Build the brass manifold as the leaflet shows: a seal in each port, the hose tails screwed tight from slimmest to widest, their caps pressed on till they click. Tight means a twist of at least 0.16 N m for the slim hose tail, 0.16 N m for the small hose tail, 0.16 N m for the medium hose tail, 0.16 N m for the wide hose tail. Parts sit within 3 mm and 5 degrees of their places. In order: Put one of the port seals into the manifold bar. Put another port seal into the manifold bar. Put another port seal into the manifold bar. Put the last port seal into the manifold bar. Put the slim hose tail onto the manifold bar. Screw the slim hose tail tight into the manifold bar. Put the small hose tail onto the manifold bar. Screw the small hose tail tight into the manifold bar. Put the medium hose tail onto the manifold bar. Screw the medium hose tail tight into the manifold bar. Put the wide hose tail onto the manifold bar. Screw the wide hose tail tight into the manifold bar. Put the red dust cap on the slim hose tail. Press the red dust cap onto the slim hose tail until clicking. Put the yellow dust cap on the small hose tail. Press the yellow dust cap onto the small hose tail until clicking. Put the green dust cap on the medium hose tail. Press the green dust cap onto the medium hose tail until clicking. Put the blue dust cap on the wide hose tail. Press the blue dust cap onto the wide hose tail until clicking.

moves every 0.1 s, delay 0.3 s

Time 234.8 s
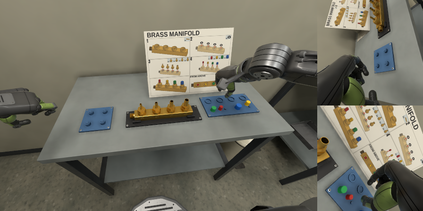C548 R568586347528595513459500591014t515526624i515567626m506544574r490540566l479539560e626538271 L409580310477593530420500440022t517479606i517427607m506457574r490460566l479461560e367547217 E493547

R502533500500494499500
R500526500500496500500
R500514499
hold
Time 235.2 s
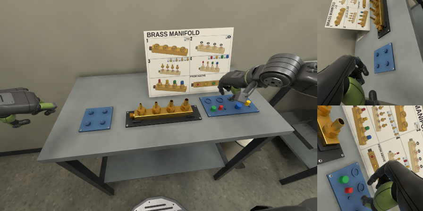C548 R573596347529594520442501582014t515526624i515567626m506544574r490540566l479539560e628544267 L409580310477593530420500440022t517479606i517427607m506457574r490460566l479461560e367546217 E493547

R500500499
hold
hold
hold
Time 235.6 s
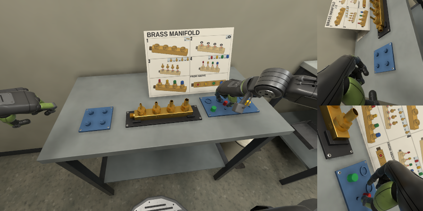C548 R573601347528594520440500580014t515526624i515567626m506544574r490540566l479539560e629545266 L409580310477593530420500440022t517479606i517427607m506457574r490460566l479461560e367546217 E493547

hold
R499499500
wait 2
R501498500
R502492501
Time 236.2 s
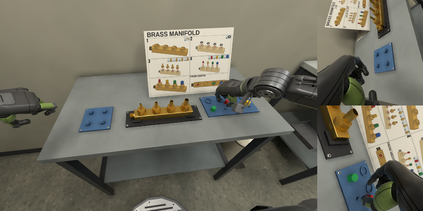C548 R572601348528594520440500580014t515526624i515567626m506544574r490540566l479539560e629545267 L409580310477593530420500440022t517479606i517427607m506457574r490460566l479461560e367546217 E493547

R504487504
R512487513
R520491522
R521500522
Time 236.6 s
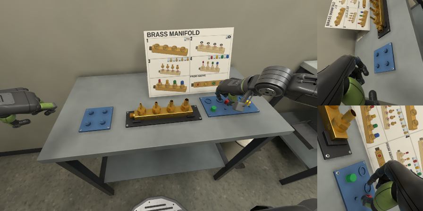C548 R573599348528594520440500580014t515526624i515567626m506544574r490540566l479539560e629544267 L409580310477593530420500440022t517479606i517427607m506457574r490460566l479461560e367546217 E493547

R518508518
R510511511
R504510504501500499500
R501506500
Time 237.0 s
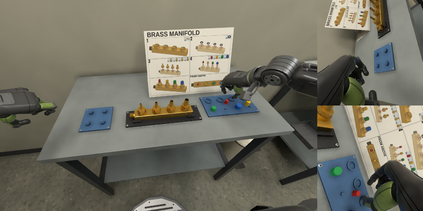C548 R581598357528594520440500580014t515526624i515567626m506544574r490540566l479539560e628544268 L409580310477593530420500440022t517479606i517427607m506457574r490460566l479461560e367546217 E493547

hold
hold
R501508498
R501517497
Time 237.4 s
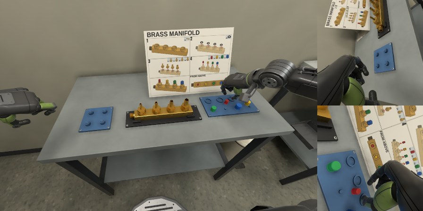C548 R582601358529594521440500580014t515526624i515567626m506544574r490540566l479539560e628544269 L409580310477593530420500440022t517479606i517427607m506457574r490460566l479461560e367546217 E493547

R501519498
R500515499
R500508500
hold
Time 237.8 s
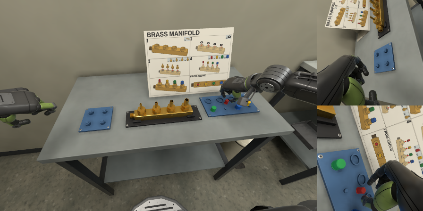C548 R583607358529594521440501580014t515526624i515567626m506544574r490540566l479539560e628546269 L409580310477593530420500440022t517479606i517427607m506457574r490460566l479461560e367546217 E493547

hold
R500499499
Rt500505500i500494500
hold
Rt500505500i500493500
Rt500504500i501492499
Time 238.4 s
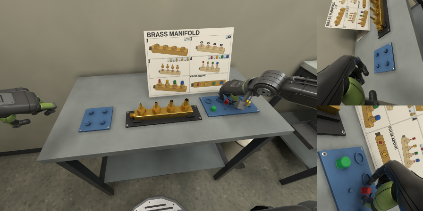C548 R583609358529594521440500580014t515526624i515567626m506544574r490540566l479539560e628546269 L409580310477593530420500440022t517479606i517427607m506457574r490460566l479461560e367546217 E493547

Rt500504500i501492499
Rt499504500i501491499
Rt500501500i501495499
Rt500505498i501491497m500500499r500500499l500500499
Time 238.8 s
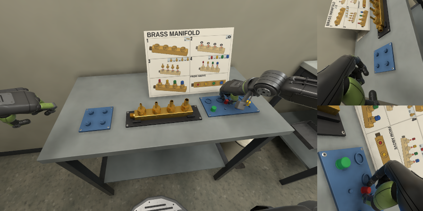C548 R583609358529593521440500580006t515532624i515561626m506544574r490540566l479539560e628546269 L409580310477593530420500440022t517479606i517427607m506457574r490460566l479461560e367546217 E493547

Rt501509497i502487495m500500497r500500497l500500497
Rt501511496i502486495l501500497
R502499499m500500497r500500497
R501492499t501511497i502487496m500500497r500500497l501501498
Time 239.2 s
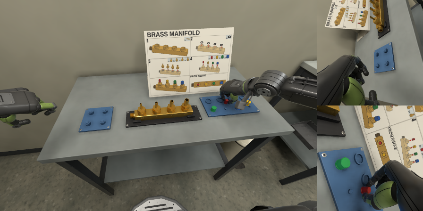C548 R583609358528593521440500580004t515533624i515560626m506544574r490540566l479539559e628546269 L409580310477593530420500440022t517479606i517427607m506457574r490460566l479461560e367546217 E493547

R500482500500499500500m500500497l501501498
R499468500500497500500m500500497r500500497l500500498
R498458498500496500500m500500497l500500498
R488454496500494500500m500500497r500501497l500500498
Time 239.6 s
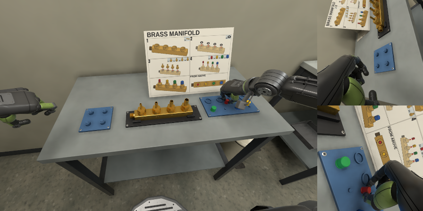C548 R583607357529593521440500580003t515533624i516558626m506544570r490540562l479540556e628546268 L409580310477593530420499440022t517479606i517427607m506457574r490460566l479461560e367546217 E493547

R477456494499493500500
R463468491499491500500m500500497r500501498l500501498
R453481489500490500500e490482516
R449492488500490500500m500501497r500501498
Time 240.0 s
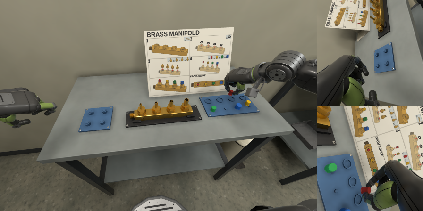C548 R579590357527594523435500576003t515533624i516558626m506544566r490541559l479540553e628543268 L409580310477593530420499440022t517479606i517427607m506457574r490460566l479461560e367546217 E493547

R447496488500491500500
R447499488500491501500
R447499488500490501500r499501499l500501499
R448499487499490501500e477484526
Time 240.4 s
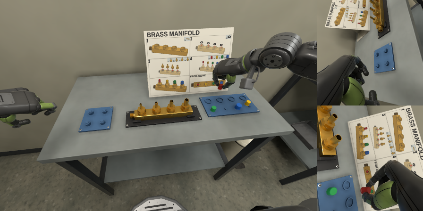C548 R559583353524594526424501565003t515533624i516558626m506545563r490542557l478541551e623536277 L409580310477593530420499440022t517479606i517427607m506457574r490460566l479461560e367546217 E493547

R448499487500490500500e473483527
R447499487500490500500e470484527
R447500487500490501500e467487527
R447500488500490501500e466489526
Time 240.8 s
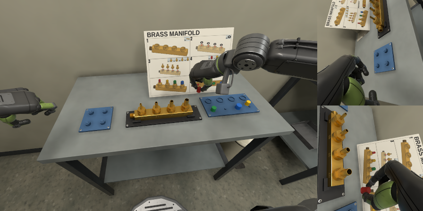C548 R536582348519594529416501554004t515533624i516558626m506545563r490543556l478542551e613529288 L409580310477593530420500440022t517479606i517427607m506457574r490460566l479461560e367546217 E493547

R448500488500491501500e463491525
R449500488500491501500e461492523
R449500488500490501500e460494521
R453501489500490501500e462496518
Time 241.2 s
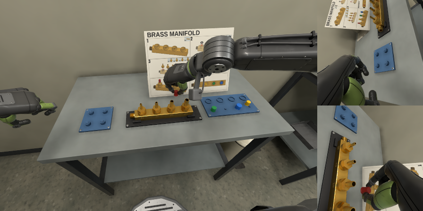C548 R512583343515594531409501541004t515533624i516558626m506545563r489543556l478542550e598524300 L409580310477593530420500440022t517479606i517427607m506457574r490460566l479461560e367547217 E493547

R460502490500492500500
R472504492500494500500
R483505495500496501500
R493502497
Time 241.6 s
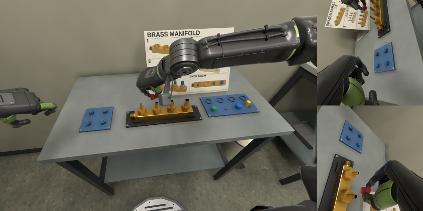C548 R490584339510594532404501528004t515533624i516558626m506545563r489543556l478542550e582522308 L409581310477593530420500440022t517479606i517427607m506457574r490460566l479461560e367546217 E493547

Rt502512497
hold
hold
hold
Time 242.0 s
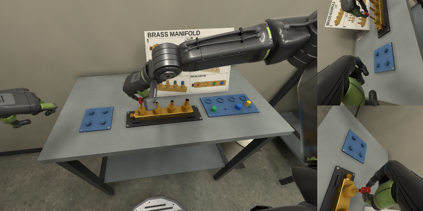C548 R483585337508594533403500523004t515533624i516558626m506545563r489543556l478542550e578523310 L409581310477593530420500440022t517479606i517427607m506457574r490460566l479461560e367546217 E493547

hold
hold
R502499499
hold
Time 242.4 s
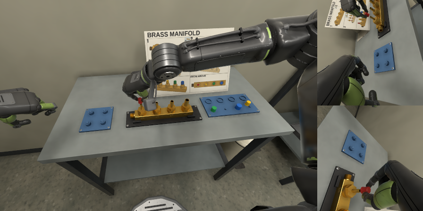C548 R483585337508594533403500523004t516533625i516558626m506545563r489543556l478542550e578523310 L409581310477593530420500440022t517479606i517427607m506457574r490460566l479461560e367546217 E493547

R502499499
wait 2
R501505500
R501510500501499500500
R501512500
R501511499
R501509499
